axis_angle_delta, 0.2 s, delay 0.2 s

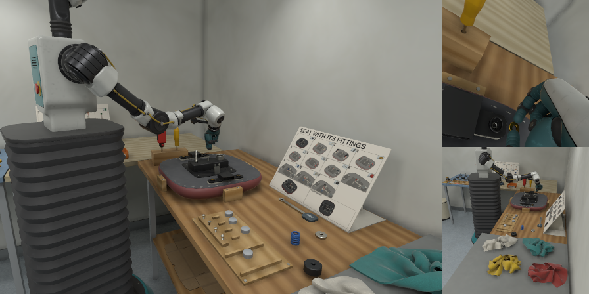R 624 -44 81, -1 0 -100, 50 86 0, 4, tips 18 33 107, 18 59 108, 7 45 62, -10 43 56, -22 41 51. Base. Camera -261 -1140 473, 64 72 -26, 75 -66 2

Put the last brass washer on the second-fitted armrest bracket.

position: -0.7 0.5 0.6; rotation: -0.40 -0.91 0.07 0.6; gripper: 0.0; thumb: -0.1 0.4 -0.2; index: 0.1 -0.6 -0.3; middle: 0.0 0.0 0.0; ring: 0.0 0.0 0.0; little: 0.1 -0.1 0.0
base: 0.7 -0.4 0.7
